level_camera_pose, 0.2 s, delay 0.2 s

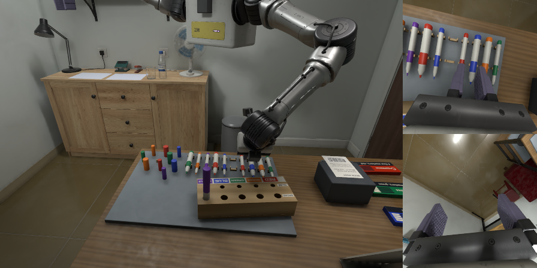R -532 -26 1027, 0 100 0, 71 0 -71, 94. L 156 396 620, 6 80 60, 100 -1 -9, 22. Camera 1279, 0 47 88, 100 0 0
R367493507500600500571500429094 L539599405506580560600499491022

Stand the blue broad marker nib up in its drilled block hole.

L543607409506576564600500490022
